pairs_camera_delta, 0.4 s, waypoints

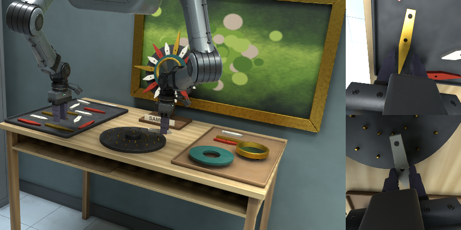R -35 62 1517, -8 96 28, 16 -27 95, 23. L -486 12 1571, -8 96 28, 42 -22 88, 31. Base. Camera 1358, 9 -95 -28

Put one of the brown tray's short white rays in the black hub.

R: position x=-11 y=+11 z=-2 rotation rx=+0.0 ry=-0.5 rz=+0.0 grip=-10 | L: position x=-1 y=+1 z=+1 rotation rx=+0.1 ry=-0.1 rz=+0.0 | base forward=+0 left=+0 turn_left=+0.0
